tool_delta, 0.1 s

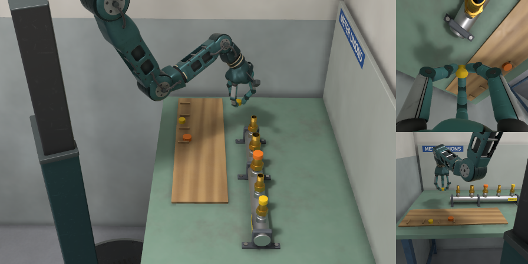R 142 998 1527, 0 100 1, -100 0 -8, 18, tips 0 -18 151, 15 8 152, -15 9 152. Base. Camera 1960, 0 60 80, 100 0 0

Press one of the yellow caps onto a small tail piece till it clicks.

R545484478500501506485t500520489i473484480m526484481 B500500500
